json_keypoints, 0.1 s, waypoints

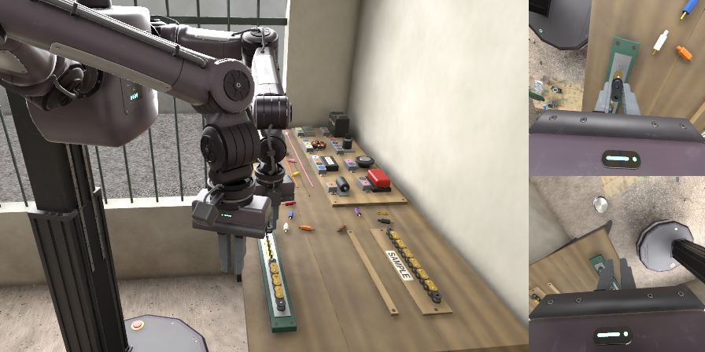R 424 -340 192, 0 0 -100, -100 9 0, 10. L 442 -32 73, -1 1 -100, 92 40 0, 17. Base. Camera 538 -833 596, -12 89 -44, 99 14 2
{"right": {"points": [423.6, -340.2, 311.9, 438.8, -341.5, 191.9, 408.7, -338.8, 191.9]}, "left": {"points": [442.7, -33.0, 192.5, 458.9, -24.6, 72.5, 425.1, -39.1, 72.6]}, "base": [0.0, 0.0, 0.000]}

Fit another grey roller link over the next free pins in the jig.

{"right": {"points": [423.7, -339.8, 312.1, 438.8, -340.9, 192.1, 408.7, -338.5, 192.1]}, "left": {"points": [447.3, -54.2, 191.5, 457.0, -50.3, 71.6, 437.9, -57.5, 71.5]}, "base": [0.0, 0.6, 0.001]}
